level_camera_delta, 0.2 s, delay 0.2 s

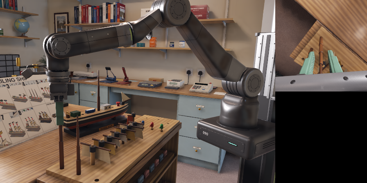R -236 219 687, 0 100 0, -31 0 95, 30. Base. Camera 403, 0 18 98, 100 -3 0

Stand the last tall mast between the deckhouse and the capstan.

R500500500500500500470 B500500500
